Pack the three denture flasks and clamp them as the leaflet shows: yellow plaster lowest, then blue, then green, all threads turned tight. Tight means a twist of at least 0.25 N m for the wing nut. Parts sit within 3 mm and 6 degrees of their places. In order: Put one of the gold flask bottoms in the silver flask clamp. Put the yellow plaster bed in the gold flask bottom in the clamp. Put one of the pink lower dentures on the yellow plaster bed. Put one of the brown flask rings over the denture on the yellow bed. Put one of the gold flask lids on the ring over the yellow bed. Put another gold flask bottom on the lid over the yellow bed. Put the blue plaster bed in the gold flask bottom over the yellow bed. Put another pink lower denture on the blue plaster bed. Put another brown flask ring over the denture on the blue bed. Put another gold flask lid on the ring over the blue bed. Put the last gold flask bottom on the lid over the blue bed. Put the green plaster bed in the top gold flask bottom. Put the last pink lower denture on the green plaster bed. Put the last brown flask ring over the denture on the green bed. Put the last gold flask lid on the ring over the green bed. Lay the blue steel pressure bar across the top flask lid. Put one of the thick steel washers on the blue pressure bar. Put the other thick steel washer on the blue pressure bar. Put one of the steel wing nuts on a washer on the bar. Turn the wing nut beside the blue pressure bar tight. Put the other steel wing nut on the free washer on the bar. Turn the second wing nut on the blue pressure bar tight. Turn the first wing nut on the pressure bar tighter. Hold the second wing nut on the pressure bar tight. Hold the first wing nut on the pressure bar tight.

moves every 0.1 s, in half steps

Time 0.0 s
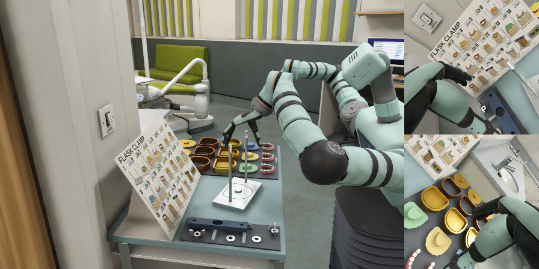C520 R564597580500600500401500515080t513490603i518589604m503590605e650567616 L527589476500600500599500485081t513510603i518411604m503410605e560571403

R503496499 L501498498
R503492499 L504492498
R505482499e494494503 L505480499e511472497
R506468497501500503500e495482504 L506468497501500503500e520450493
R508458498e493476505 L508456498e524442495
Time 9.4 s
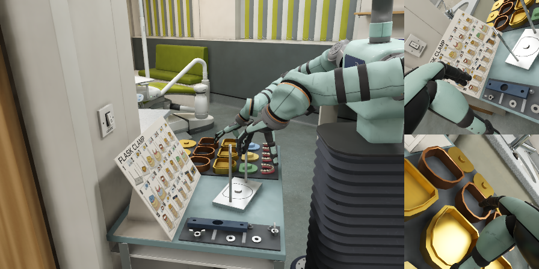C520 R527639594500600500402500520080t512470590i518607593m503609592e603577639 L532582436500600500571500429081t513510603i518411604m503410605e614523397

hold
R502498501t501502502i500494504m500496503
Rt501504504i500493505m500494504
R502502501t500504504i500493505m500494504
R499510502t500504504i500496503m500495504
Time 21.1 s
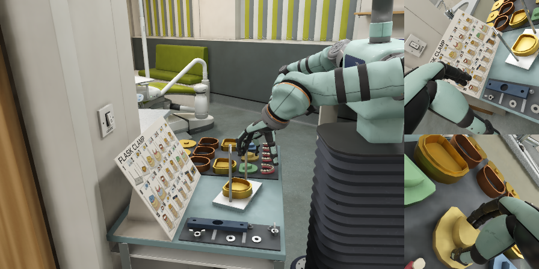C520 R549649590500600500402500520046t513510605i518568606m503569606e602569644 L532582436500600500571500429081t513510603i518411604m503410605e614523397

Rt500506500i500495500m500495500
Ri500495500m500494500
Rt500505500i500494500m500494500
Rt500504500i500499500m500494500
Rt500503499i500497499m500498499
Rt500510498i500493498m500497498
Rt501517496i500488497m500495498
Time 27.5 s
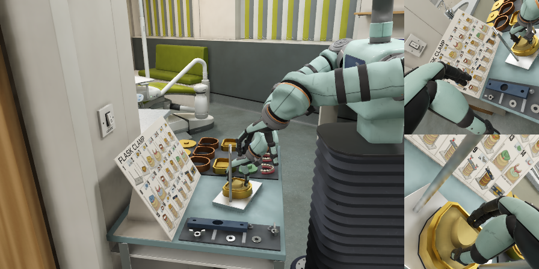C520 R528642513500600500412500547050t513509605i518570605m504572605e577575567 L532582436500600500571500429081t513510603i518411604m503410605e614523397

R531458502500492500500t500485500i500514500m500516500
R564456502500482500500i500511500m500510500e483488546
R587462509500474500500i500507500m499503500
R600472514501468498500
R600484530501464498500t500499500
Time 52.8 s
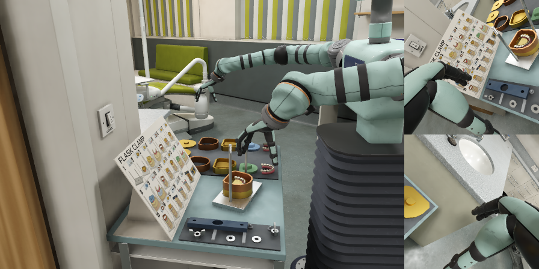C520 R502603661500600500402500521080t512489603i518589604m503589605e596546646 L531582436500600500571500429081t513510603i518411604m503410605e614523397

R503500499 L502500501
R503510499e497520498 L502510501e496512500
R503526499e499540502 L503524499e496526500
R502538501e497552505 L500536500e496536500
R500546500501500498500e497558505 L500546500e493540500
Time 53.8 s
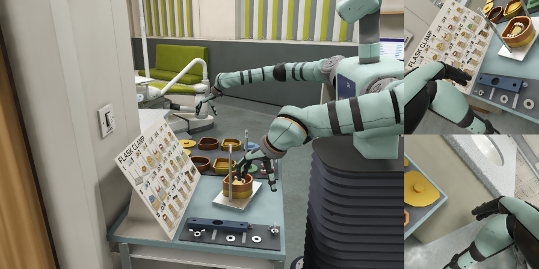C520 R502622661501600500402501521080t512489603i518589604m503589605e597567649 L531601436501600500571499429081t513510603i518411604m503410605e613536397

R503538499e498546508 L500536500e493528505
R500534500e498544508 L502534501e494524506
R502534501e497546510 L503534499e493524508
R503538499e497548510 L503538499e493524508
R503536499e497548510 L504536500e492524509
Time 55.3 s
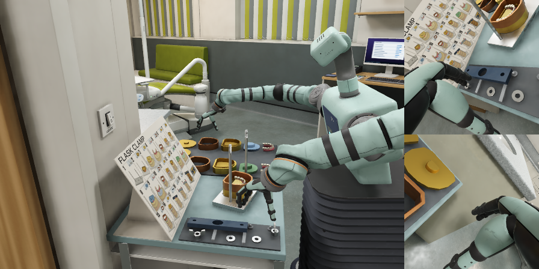C520 R502642661500600500402500521080t512489603i518589604m503589605e599594657 L532622436500600500571500429081t513510603i518411604m503410605e612549403

hold
Rm500498500
Ri498500500m500480498
Ri496500500m500457484
Ri495500500m501454467
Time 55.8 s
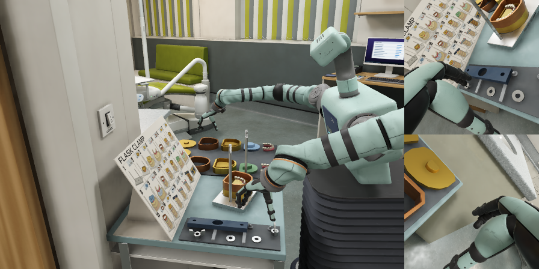C520 R502642661500600500402500521071t513490603i515589604m503558598e599594657 L532622436500600500571500429081t513510603i518411604m503410605e612549403

Rm502468464
hold
hold
Rm500498494
R501496498t500501500i500499500m500500495
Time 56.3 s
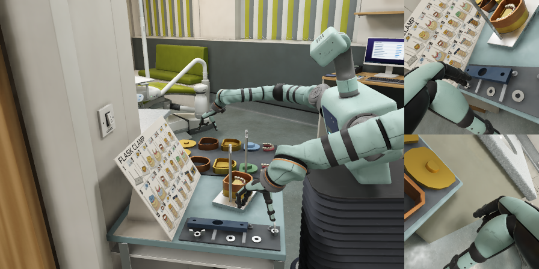C520 R502643661500600500402500521059t513490603i513588604m505536565e599594657 L532622437500600500571500429081t513510603i518411604m503410605e612549403

R497486494t500506501i500493500
R489470487t500509499i500488493
R468464468t500512494i500489490
R446466446t500513488i500490487
R431478431t500511488i500490492
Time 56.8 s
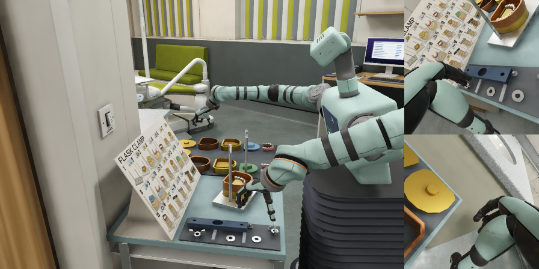C520 R492635652500600500402500521035t513506596i513570594m505537563e591594653 L532622437500600500571500429081t513510603i518411604m503410605e612549403

R425490425t500511492i500496496
R428506429t500504496i500497498
R434524434t500503498i500498499
R453532450i500499499
R475534472t501506499i501495499m500500499
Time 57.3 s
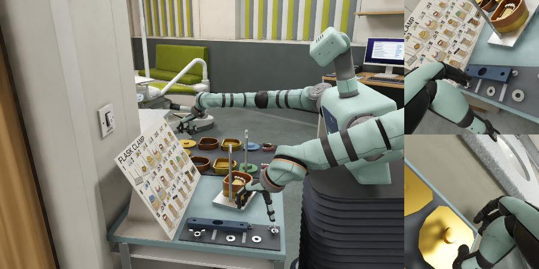C520 R475641636501600500402501521025t513513590i513565591m505537562e573598638 L531622436500600500571500429081t513510603i518411604m503410605e612549403

R491524488t500502500i500499500m501500500
R499510497t500503500i500496500m500500499
Rt500498501i500501501
Rt500499500m500500501
R503496499500498500500m500500501
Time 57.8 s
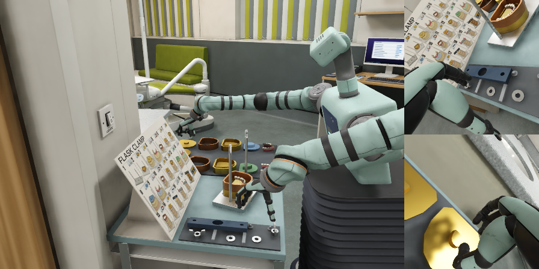C520 R474643635500600500402500520023t513515591i514564591m505537562e571600636 L532622436500600500571500429081t513510603i518411604m503410605e612549403

R502504501
R503516502
R505526503
R503534502
R502530501
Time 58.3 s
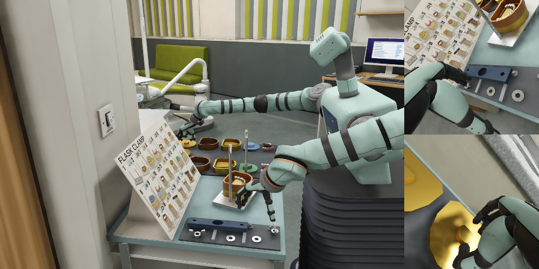C520 R474650635501600500402501520023t513515590i514564592m505537563e571603635 L531622436500600500571500429081t513510603i518411604m503410605e612549403

R503520499
R504510500
hold
hold
R502498501t500503500i500496500
Rt501504500i501495500
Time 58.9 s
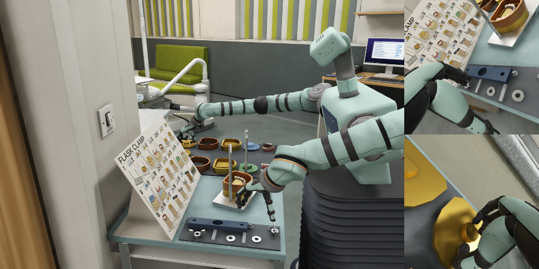C520 R474653635500600500402500520022t513515590i514563591m505537563e571604634 L532622436500600500571500429081t513510603i518411604m503410605e612549403

R503498499t501504500
Ri501495500
Rt500502500i500495500
Rt500502500i500495500
Rt500503500i500495500
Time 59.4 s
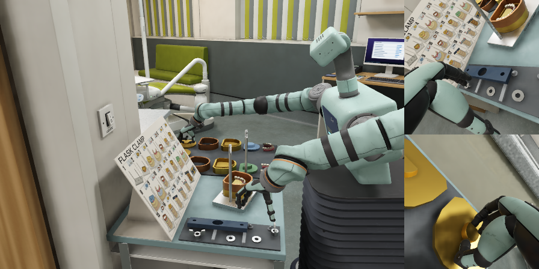C520 R474653635500600500402500520014t514520590i514556591m505537563e571604634 L531622436500600500571500429081t513510603i518411604m503410605e612549403

Rt501503500i500500501
Rt501504500i500501500
Rt500501499i500498499
Rt500504498i501493497m500500498
Rt500507497i502490496m500500497
Ri502490496
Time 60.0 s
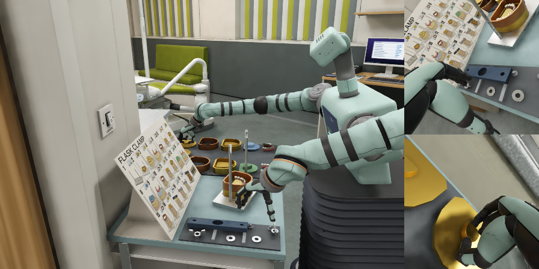C520 R474653635500600500402500520010t514522590i515554591m505537561e571604634 L531622436500600500571500429081t513510603i518411604m503410605e612549403

Rt501508497i502490496m500500497
hold
Rm500500497
hold
R503492499
R502474497m500500498
R499452486
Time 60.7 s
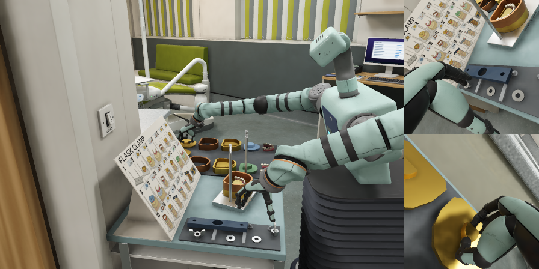C520 R474651635500600500402500520010t515523590i515554592m505537556e571604635 L531622436500600500571500429081t513510603i518411604m503410605e612549403

R498436460
R500434431499502502500m500500498
R509444413500506500500e489480491
R521454404500508500500e488482493
R533462402500506500500m500501499
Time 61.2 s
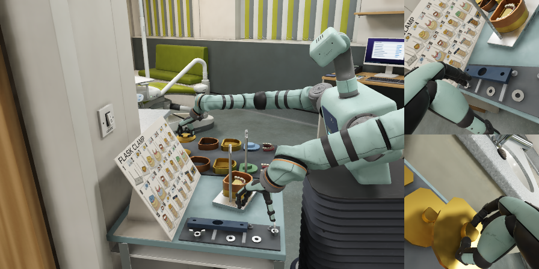C520 R475637616500600500403500523010t515523591i515554592m505537554e569598635 L531622436500600500571500429081t513510603i518411604m503410605e612549403

R544468403500506500500
R552472405498508499500
R554476406498508499500
R553478404499506497500
R551478403499506497500
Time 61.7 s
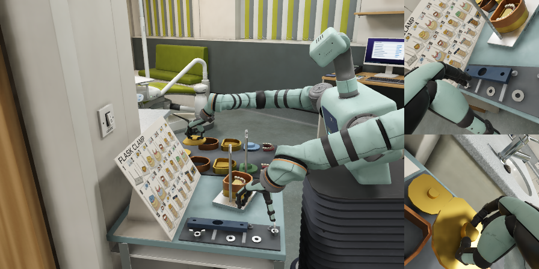C520 R488630590499600500405499530010t515523591i515554592m505538553e567597632 L531622436500600500571500429081t513510603i518411604m503410605e612549403

R548478401501508498500
R543480400501508498500
R542478399498506499500
R541476397498506499500
R542474399500508500500
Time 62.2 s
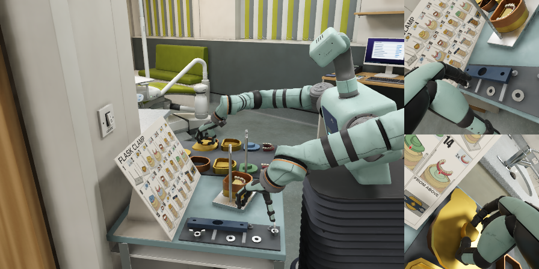C520 R500625562500600500407500536010t515523591i515554592m505538553e558592619 L531622436500600500571500429081t513510603i518411604m503410605e612549403

R542474402500508500500
R544474403499506497500
R547476402499506497500
R550478404500508500500
R554486409500508500500
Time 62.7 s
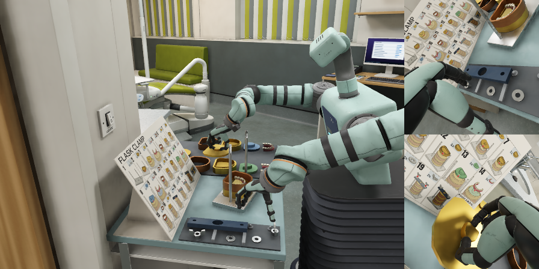C520 R512620534500600500410500543010t515523591i515554592m505538553e551581597 L531622436500600500571500429081t513510603i518411604m503410605e612549403

R560502412
R560520419498504499500e502474420
R556540435e504494433
R547552453
R533550475
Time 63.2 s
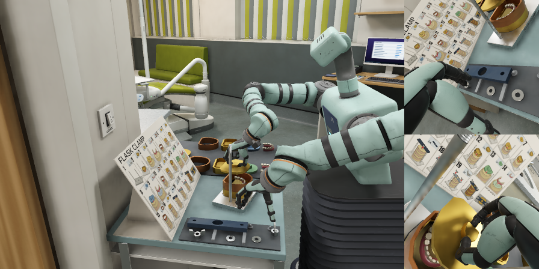C520 R527629514500600501411500546010t515523591i515554592m505538553e551576577 L532622436500600500571500429081t513510603i518411604m503410605e612549403

R518536492
R507516500
R503500502
hold
hold
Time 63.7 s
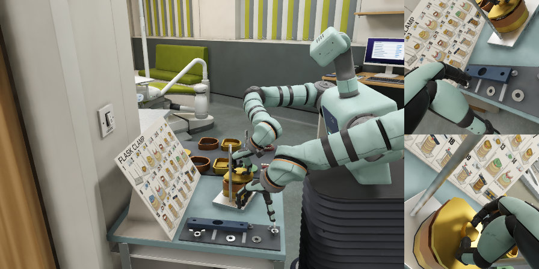C520 R529634512501600500411501546010t515523591i515554592m505538553e551579576 L531622436500600500571500429081t513510603i518411604m503410605e612549403

hold
hold
R502494504
R501494505
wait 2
R500498500498500503500
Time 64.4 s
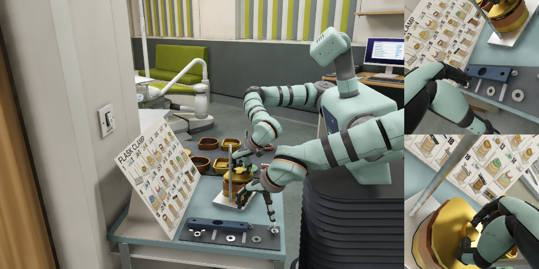C520 R529634513501600500411501546010t515523591i515554592m505538553e551579576 L531622436500600500571500429081t513510603i518411604m503410605e612549403

R499500497497498505500
R500504500
R502506501
R502506501
R502504501
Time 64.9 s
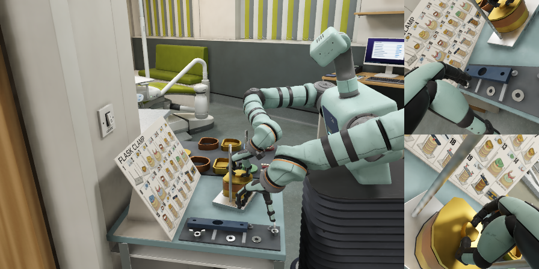C520 R528637512499600499411499545010t515523591i515554592m505538553e551581576 L531622436500600500571500429081t513510603i518411604m503410605e612549403

hold
R503498502
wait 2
R503500502t500504499i501494498
Rt500501500i500499500
Rt500499500i500501500
Rt500498500i500502500
Rt500497500i500502500
Rt499496500i499503500
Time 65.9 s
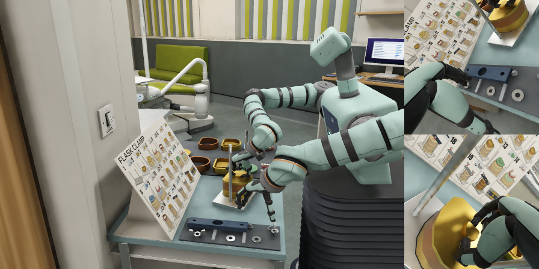C520 R528637512499600499411499545013t515521591i515556592m505538553e551582576 L531622436500600500571500429081t513510603i518411604m503410605e612549403

Rt499493500i499509500m500499503
Rt499493500i498510500m500500505
Rt499494500i498509500m500500505
R501498503t499496500i498506500m500500505
R501492503t499500500i499501500m500499505
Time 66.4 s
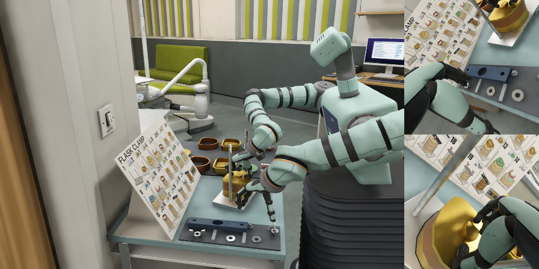C520 R528637512499600499411499545026t514513590i513566591m505537558e551582576 L532622436500600500571500429081t513510603i518411604m503410605e612549403

R502480501t500503500i500496500
R502478501t500508499i501491498m500500499
Rt501510498i502489497m500500497
R503494502t500498500i500500501m500500501
Rt500496501i499504502
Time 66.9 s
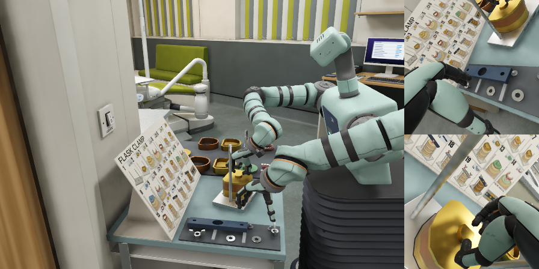C520 R528635512499600499411499545014t514520589i515557589m505537560e551579576 L532622436500600500571500429081t513510603i518411604m503410605e612549403

Rt500495501
R502492501 L503492502
R503478502i500501500e508456493 L503478502e501496494
R503462502501500503500e519418488 L504462500499500502500e503486488
R504448500e526410487 L507450500e503476486
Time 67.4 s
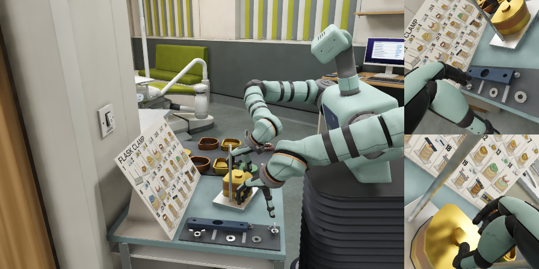C520 R528630512498600499411498545022t514515590i514563592m505537562e553569575 L531618436499600500571501429081t513510603i518411604m503410605e614547403

R506442501e527416490 L508444502e501474487
R503448502e524428491 L503448502e498476487
R501454503e521440491 L499452502e498478487
R499458502e520450493 L499460502e497480489
R501460503e517454494 L501460503e499480490
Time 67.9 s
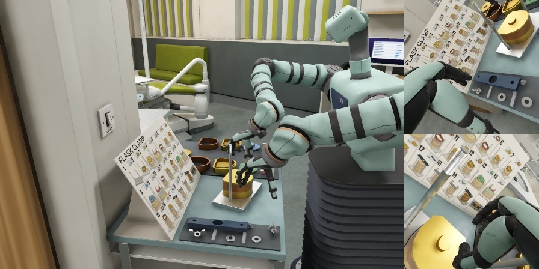C520 R528617512498600499411498545022t514515590i514563592m505537562e560549572 L532604436499600500571500429081t513510603i518411604m503410605e615539400

R503462502e517456494 L503462502e499482490
R503460502e517454494 L503458502e498480492
R501460503e516456493 L502458501e498480492
R501462503498500499500e516458493 L501462503e496484491
R501468503e515462490 L501468503500500500500e495488493
